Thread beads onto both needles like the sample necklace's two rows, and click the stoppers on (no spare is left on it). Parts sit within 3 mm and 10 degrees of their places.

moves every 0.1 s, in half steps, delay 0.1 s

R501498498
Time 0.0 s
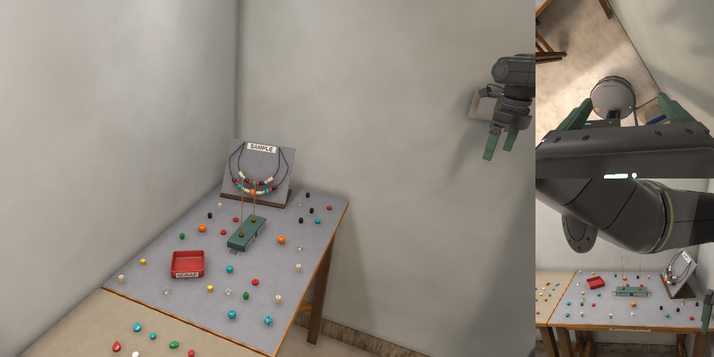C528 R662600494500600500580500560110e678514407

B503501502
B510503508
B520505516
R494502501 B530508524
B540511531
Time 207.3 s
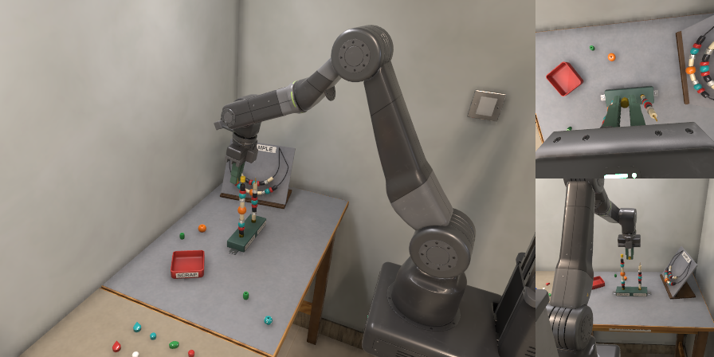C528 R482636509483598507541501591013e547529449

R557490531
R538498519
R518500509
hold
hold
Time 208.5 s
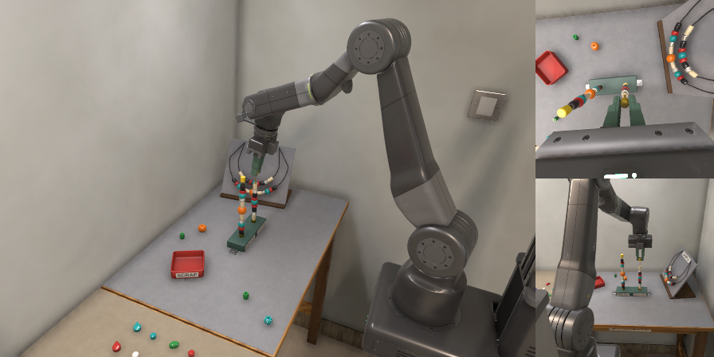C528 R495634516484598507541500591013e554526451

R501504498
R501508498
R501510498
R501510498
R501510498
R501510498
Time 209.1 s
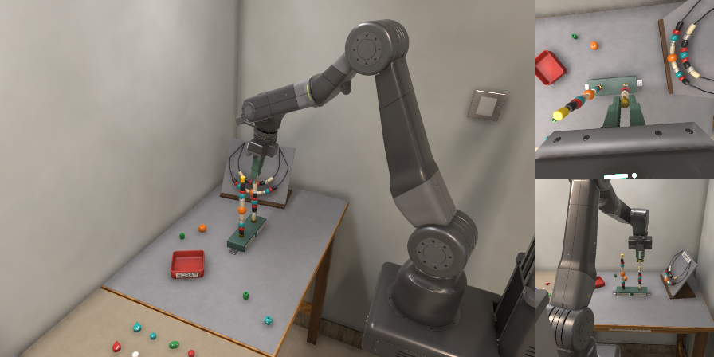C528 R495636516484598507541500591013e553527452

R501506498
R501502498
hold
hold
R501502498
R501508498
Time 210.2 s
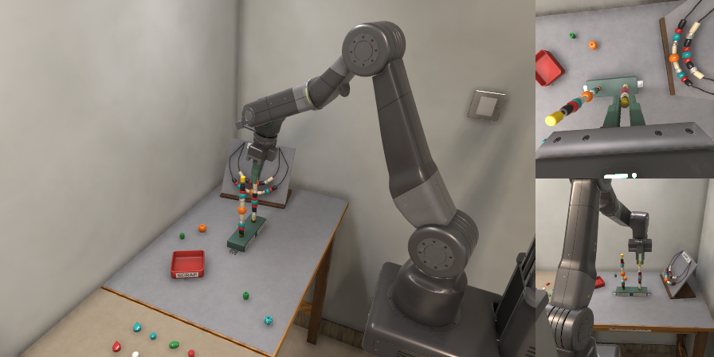C528 R494639516483598507541500591013e552528453

hold
R501508498
R501498498
R501494498
hold
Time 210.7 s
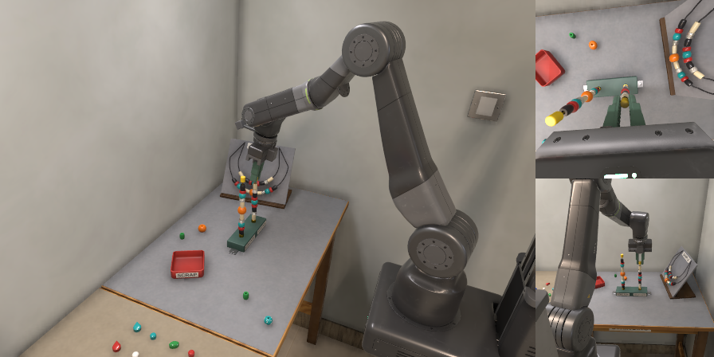C528 R494639516484598507541500591013e552528453

R501492498
hold
hold
R501498498
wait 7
R501498498500500500527
hold
hold
hold
hold
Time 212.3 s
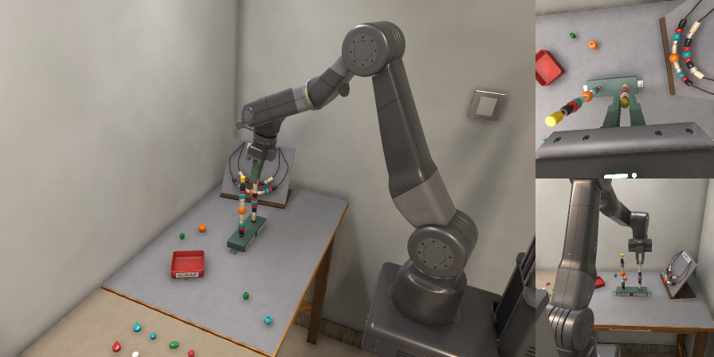C528 R494639516484598507541500591023e552528453

hold
hold
hold
R507474498500500500540
R514444495498500499540
R528420483498500493540
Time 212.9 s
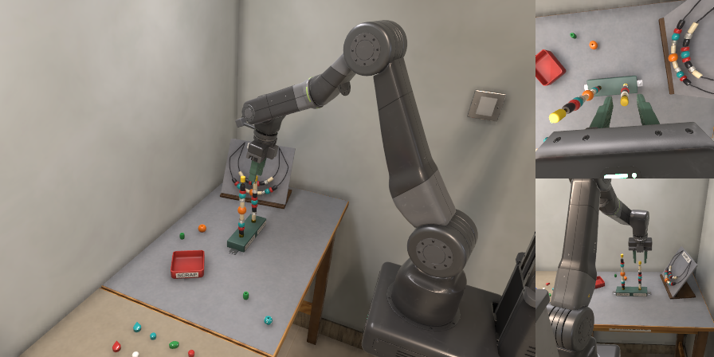C528 R495636516484598507541500591040e553527452

R540410467496500489540
R546406452494500485540
R548410443493500482534
R547424438492500484500
R547440435494500488500
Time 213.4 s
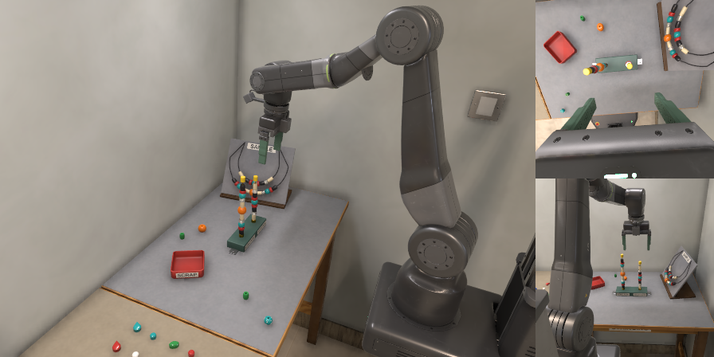C528 R506613505495600502541500591109e565519442

R539464445
R531486459
R517498478498500499500
hold
hold
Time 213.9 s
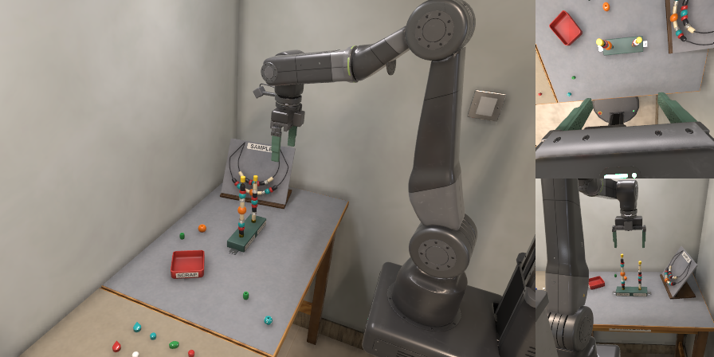C528 R514606495499600500541500591110e574515433

hold
hold
hold
hold
hold
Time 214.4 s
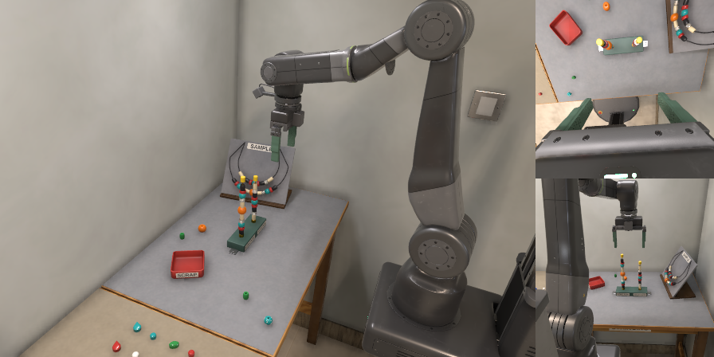C528 R513606495500600500541500591110e574515433

hold
hold
hold
hold
hold
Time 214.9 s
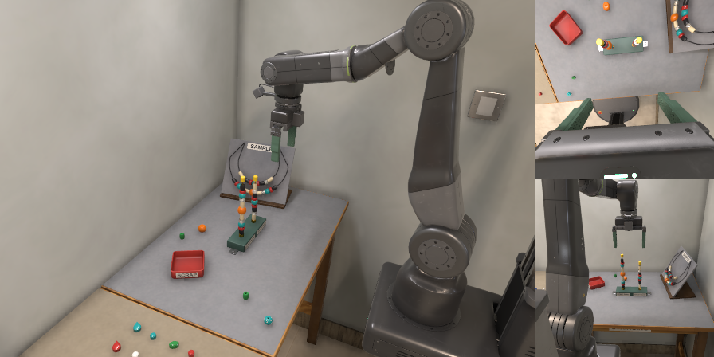C528 R513606495500600500541500591110e574515433

done
